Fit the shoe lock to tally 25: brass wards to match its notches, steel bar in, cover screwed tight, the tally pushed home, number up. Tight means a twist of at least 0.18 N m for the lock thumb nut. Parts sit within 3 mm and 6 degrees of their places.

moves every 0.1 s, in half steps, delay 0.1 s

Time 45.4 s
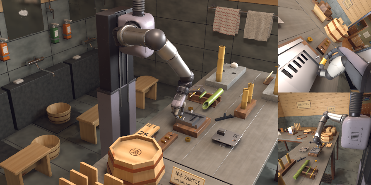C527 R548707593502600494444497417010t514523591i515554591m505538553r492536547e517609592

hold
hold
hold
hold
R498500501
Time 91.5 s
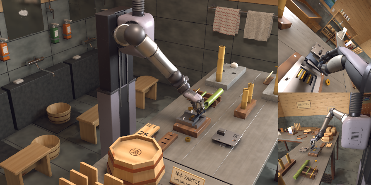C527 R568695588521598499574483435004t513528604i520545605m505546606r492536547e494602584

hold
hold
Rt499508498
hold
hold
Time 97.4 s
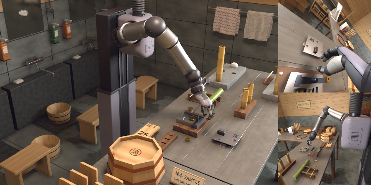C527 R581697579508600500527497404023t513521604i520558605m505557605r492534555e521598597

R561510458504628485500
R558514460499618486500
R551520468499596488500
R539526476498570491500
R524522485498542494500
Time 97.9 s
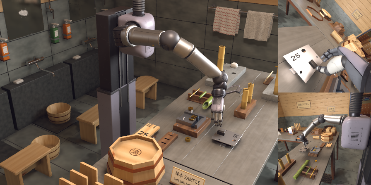C527 R593701570513599492449500414023t513521604i520558605m505557605r492534555e536618606

R511512492
hold
hold
hold
hold
hold
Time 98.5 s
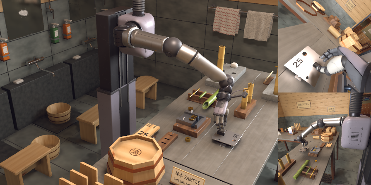C527 R594703569514598490442500419023t513521604i520558605m505557605r492534555e538623609

hold
hold
R497498502
hold
hold
R498496501
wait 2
R500506500
R500518500500502500500
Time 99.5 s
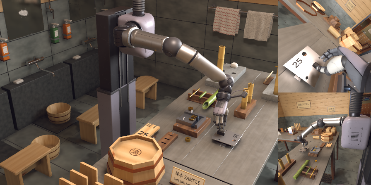C527 R594703569514598490442500419023t513521604i520558605m505557605r492534555e538623608

R500530500
R500534503
R500532503
R500528503
R500522503
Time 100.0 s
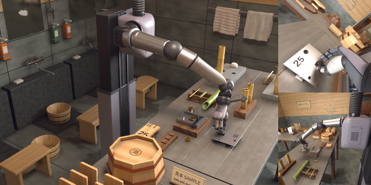C527 R594709568514598490441500419023t513521604i520558605m505557605r492534555e539629611

hold
hold
Rt500501500
Rt500505500i500496500m500496500
hold
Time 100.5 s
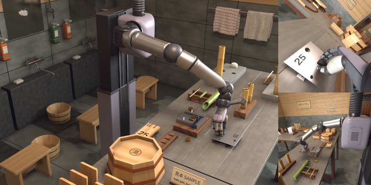C527 R594711568514598490441500419021t513523604i520557605m505556605r492534555e539631611

Rt500505500m500496500
Rt500504500i500496500m500496500
Rt500504500i500496500m500496500
R498498501t500499500i500496500m500496500
Ri500496500m500501500
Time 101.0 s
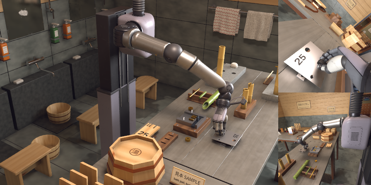C527 R594711568514598490441500419012t513526605i520551605m505551605r492534555e539631611

Rt500503499i499500500m500499500
Rt501511497i499498499m500498499r500500499
Rt502518494i499496498m500494497r500500497
Rt502519494i499493498m500492497
Rt501517494i499492497
Rr500500498
Rm499492496r500500498
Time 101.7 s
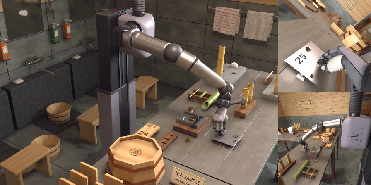C527 R594711568514598490441500419009t513529604i520551605m505551605r492534553e539631611

Rt501516494r500500498
hold
Rr500500498
hold
R500494503
R500484503r500501498
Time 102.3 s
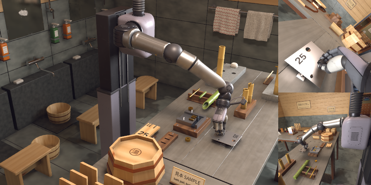C527 R594711568514598490441500419009t513529604i520551605m504551605r492534549e539631611

R498470504
R490454510
R477442519
R452436540499502498500r500501499
R430434559
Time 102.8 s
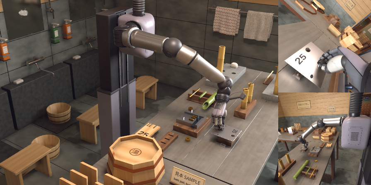C527 R591702571514598489441500419009t513529604i520551605m504551605r492535547e536618607

R410442577498502497500
R397452586
R389466592498500497500
R389478592
R399490585499500498500
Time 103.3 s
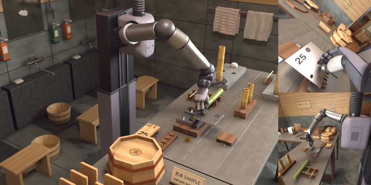C527 R570693589517598488441500419009t513529604i520551605m504551605r492536547e526598602

R416502572
R439514552500502500500
R462520533
R480516517
hold
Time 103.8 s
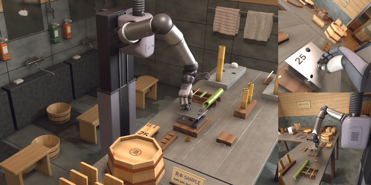C527 R558696599518598487440500420009t513529604i520551605m504551605r492536547e525595602

R498502504
hold
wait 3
R501504504497496500500
R502510506497490500500
R501514504
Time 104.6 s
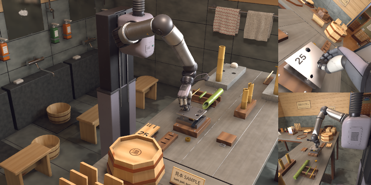C527 R558697599518598487441500419009t513529604i520551605m504551605r492536547e526596603

R500514503
R500512503
R500512503t500515494m500493497
R500512503
R500514503
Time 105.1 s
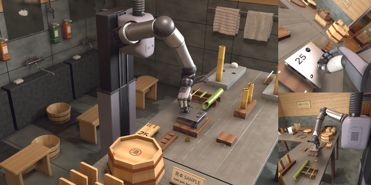C527 R558700600518598487444499417009t512529604i520550605m505551605r492536547e527598603

R500514503
R500512503
R500510500
R498508501
hold
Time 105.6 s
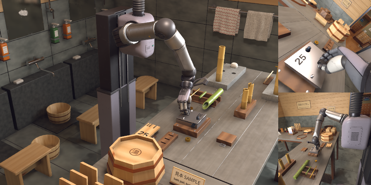C527 R558703600518598487444499417009t512529604i520550605m505551605r492536547e528600603

R500500503
hold
hold
Rt500508498i499496499m500496499
Rt501500500i500499500m500499500
Rt500498500i500502500m500502500
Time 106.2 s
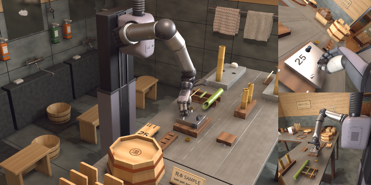C527 R558703600518598487444499417010t512528604i520551605m505551605r492536547e528600603

Rt500498500i500503500m500503500
Rt500497500i500504500m500504500
Rt500495500i500504500m500504500r500499502
Ri500503500m500504500r500498505
Ri500502500r500498507
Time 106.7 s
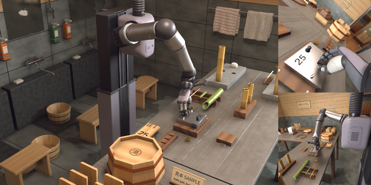C527 R558703600518598487444499417019t512523604i520555605m505555605r492535547e528600603

Ri500502500
Rr500500504
hold
Rm501500500
Rr500500501
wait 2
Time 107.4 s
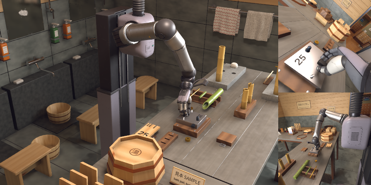C527 R558703600518598487444499417023t512521604i520558605m506557605r492534555e528600603

R500486503t500497500i500503500m500503500
R499474498500496500500t500495500i500504500m500505500
R497462480501482502500t500495500i500505500m500505500
R497460455502464506500t501496500m500504500
R495470422504432512500t501497500i500503500
R494482395505402516500
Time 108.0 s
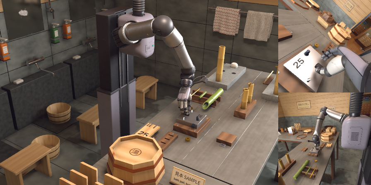C527 R558698595518598490455499411034t512516604i520563605m506563605r492534555e521593600

R492498382503378520500t500499500
R492514384499370523500
R492534394495376521500
R492550409493390518500
R491558437492420513500
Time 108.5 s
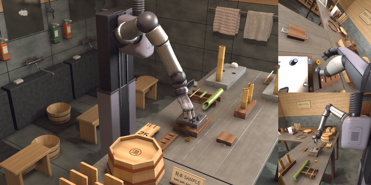C527 R556700571506600502539500408036t513515604i520564605m506564605r492534555e506593591

R493554463494450509500
R497534485496474505500
hold
hold
R500500503
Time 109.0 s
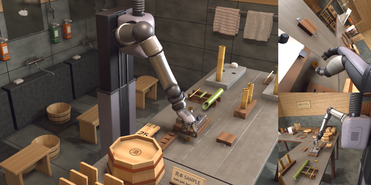C527 R555708565500600500565500424036t513515604i520564605m506564605r492534555e504599588

hold
hold
R502510503
R502522503499502498500
R501532502
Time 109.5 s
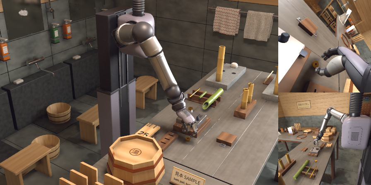C527 R555709565500600500565500424036t513515604i520564605m506564605r492534555e504601588

R498536501
R498532501
R500526503
R501516502
hold
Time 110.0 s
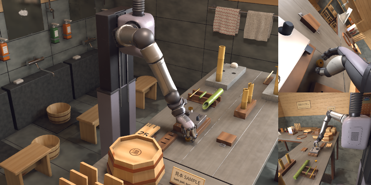C527 R555716565500600500565500424036t513515604i520564605m506564605r492534555e505607586

hold
R500500503t500504500i500496500m500496500
Rt500511500i500489500m500490500
Rt500505500i500499500m500499500
Ri500498500m500498500
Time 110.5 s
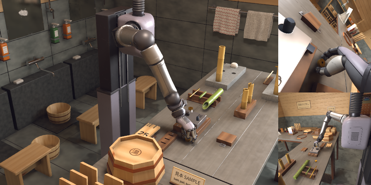C527 R555717565500600500565499424025t513521604i520558605m506558605r492534555e505607586

Rt500504500i500496500m500496500
Rt500504499i500496499m499496499
Rt500502500i500498500m500498500
Rt500502500i500499500m500499500
Rt500507498i500497499m500496499r500500499
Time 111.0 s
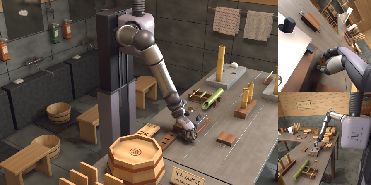C527 R555717565500600500565500424020t513523604i520556605m505556605r492534555e505607586

Rt501513497i499494499m500494498r500500497
Rt501513496i499493498m499493497
Rt501513496
Ri499493498m500492497r500500498
Rm500493498r500500498
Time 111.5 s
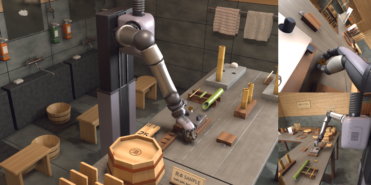C527 R555717565500600500565500424017t513525604i520555605m505555605r492534552e505607586

Rr500500498
hold
Rr500500498
R500490503500498500500
R499478506500496500500
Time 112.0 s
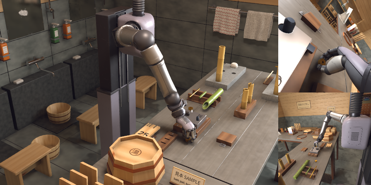C527 R555717565500600500565500424017t513525604i520554605m505555605r492534550e505607586

R499460518500488500500r500501498
R497446537500474500500
R494434559500454500500
R489426583500430500500
R488428596500422500500t500512496r500501499
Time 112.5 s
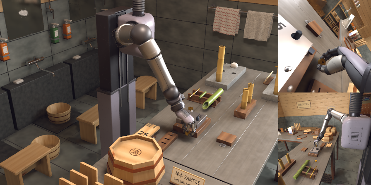C527 R555708571500600500578500437017t513525604i520554605m505555605r492535547e498597587

R488438598500426500500
R490458584500444500500
R495480564501464502500
R497496540501480502500
hold
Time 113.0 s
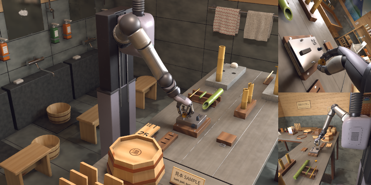C527 R553698589500600500597500476017t512525604i520554605m505555605r492536547e491591588

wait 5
R501500502
hold
hold
hold
R501504504497500500500
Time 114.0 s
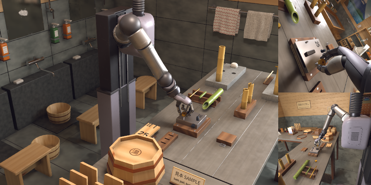C527 R553698590500600500598500478017t512525604i520554605m505555605r492536547e491591588

R500510507e500514493
R500512507496500501500
R501512504497500500500
R501512502
R501510502
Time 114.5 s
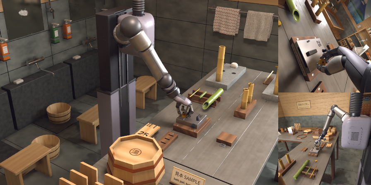C527 R553701590500600498598500478017t512525604i520554605m505555605r492536547e491594587

R501508502
R500508503
hold
hold
hold
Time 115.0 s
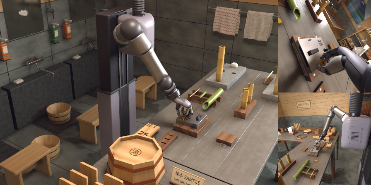C527 R553703590500600498598499478017t512524604i520554605m505555605r492536547e492596586

R503498500502550499500
R504498499504600499500
R504498499503636500500e586494526
R502498499500646500500
R500500500498650501500t503515496i499497499
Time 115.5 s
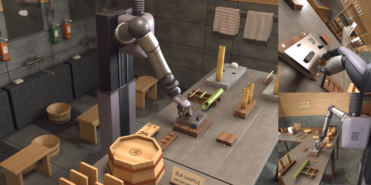C527 R553703590501600501563500423017t510523604i520552604m505554605r492536547e504595590

R500500500498652501500
R498498501498652501500
R498498501500652500500
R500498503500652500500
R500498503500652500500
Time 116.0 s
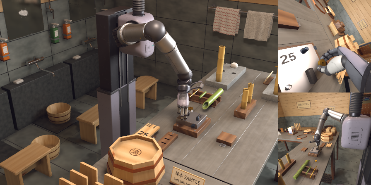C527 R553703590501600499459500409017t511523604i519552604m505554605r492536547e518602594

R501498504501652502500t504515496
R501500504501652502500
R501500504502652499500
R500498503500650500500
R500498503500650500500t502513497i499494499m500492497
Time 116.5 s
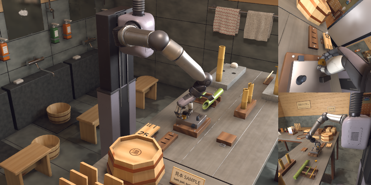C527 R553703590500600500400500498017t513525604i519554605m505555605r492536547e520612593

R501498504500650500500
R501498504500650500500
R501500504502650499500
R501500504502650499500
R501500504500650500500e390506459
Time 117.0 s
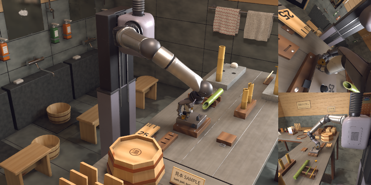C527 R553703590500600500454500589017t514524605i519554605m505554605r492536547e508617586

R502500503500650500500
R501500502500650500500e367504471
R501498502502652499500
R501500502502650499500
R502500503500642497500
